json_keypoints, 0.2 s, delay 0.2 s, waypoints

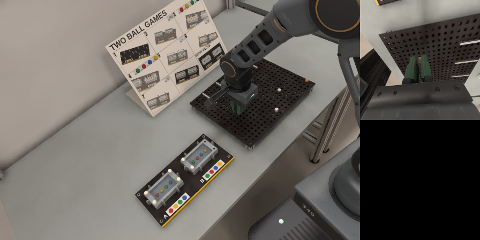R 116 -386 68, -1 0 -100, 17 -99 0, 10. Base. Camera 459 50 751, -19 -59 -78, -83 52 -19
{"arm": {"points": [117.5, -385.7, 188.3, 113.6, -371.4, 68.3, 118.6, -401.0, 68.4]}, "base": [0.0, 0.0, 0.000]}

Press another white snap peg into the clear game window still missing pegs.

{"arm": {"points": [211.3, -385.5, 188.3, 208.8, -376.6, 68.3, 212.1, -396.4, 68.4]}, "base": [0.0, -0.1, 0.000]}
